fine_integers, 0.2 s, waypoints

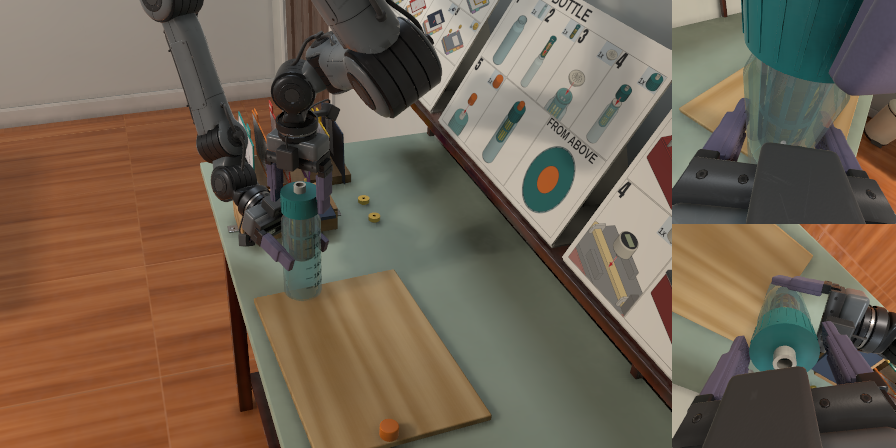R 157 -71 214, 1 0 -100, -74 68 0, 82. L 161 -79 105, 46 -83 -31, -88 -48 0, 73. Base. Camera -95 -1202 920, 22 81 -55, 96 -27 0
15717,-7098,21408,-12580,28718,-30,8178,16124,-7893,10544,18482,-10971,13421,7263,0,0,0

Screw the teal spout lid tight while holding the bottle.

15728,-7102,21408,-16137,26957,69,5578,16127,-7883,10558,18489,-10964,13414,5600,0,11,0
